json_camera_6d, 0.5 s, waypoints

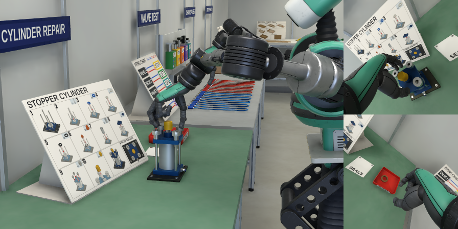R 115 -123 1888, 0 98 22, -98 -5 21, 22, tips 15 22 124, 15 73 126, 7 44 74, -10 40 66, -21 39 59. L -9 28 1539, 0 97 22, 98 5 -20, 60, tips 15 -9 124, 24 -84 125, 6 -84 125, -10 -40 65, -22 -39 59. Base. Camera 525, 0 -98 -22
{"right": {"position": [0.115, -0.123, 1.888], "rotation": [-0.214, 0.210, -0.954, -0.977, -0.046, 0.209], "gripper": 0.022, "thumb": [0.015, 0.022, 0.124], "index": [0.015, 0.073, 0.126], "middle": [0.007, 0.044, 0.074], "ring": [-0.010, 0.040, 0.066], "little": [-0.021, 0.039, 0.059]}, "left": {"position": [-0.009, 0.028, 1.539], "rotation": [0.203, -0.219, 0.954, 0.979, 0.050, -0.197], "gripper": 0.060, "thumb": [0.015, -0.009, 0.124], "index": [0.024, -0.084, 0.125], "middle": [0.006, -0.084, 0.125], "ring": [-0.010, -0.040, 0.065], "little": [-0.022, -0.039, 0.059]}, "base": [0.000, 0.000, 0.000]}

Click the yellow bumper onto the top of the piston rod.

{"right": {"position": [0.115, -0.123, 1.888], "rotation": [-0.214, 0.210, -0.954, -0.977, -0.046, 0.209], "gripper": 0.022, "thumb": [0.015, 0.021, 0.124], "index": [0.015, 0.072, 0.126], "middle": [0.006, 0.044, 0.074], "ring": [-0.010, 0.041, 0.065], "little": [-0.021, 0.040, 0.058]}, "left": {"position": [-0.008, -0.005, 1.524], "rotation": [0.203, -0.219, 0.954, 0.979, 0.050, -0.197], "gripper": 0.060, "thumb": [0.015, -0.009, 0.124], "index": [0.024, -0.085, 0.125], "middle": [0.006, -0.085, 0.125], "ring": [-0.010, -0.040, 0.066], "little": [-0.021, -0.039, 0.060]}, "base": [0.000, 0.000, 0.000]}
